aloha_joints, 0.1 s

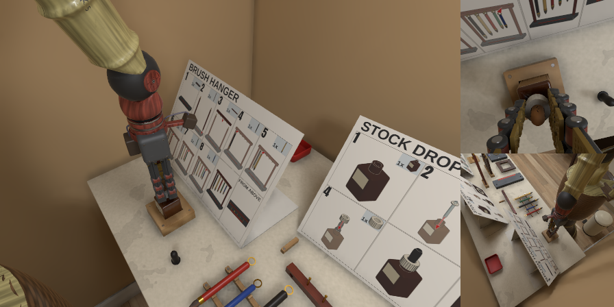R joints -30 8 41 105 1 25 -145, 417 222 109, -1 0 -100, -10 -99 0, 27. Torso joints 260. Base. Camera 345 -218 598, 36 64 -68, 86 -51 -2
[-0.517, 0.147, 0.719, 1.837, 0.012, 0.441, -2.531, 0.21, 0.260, 0.000, 0.000, 0.000]

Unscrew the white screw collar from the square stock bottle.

[-0.518, 0.148, 0.719, 1.837, 0.005, 0.443, -2.520, 0.28, 0.260, 0.000, 0.000, 0.000]
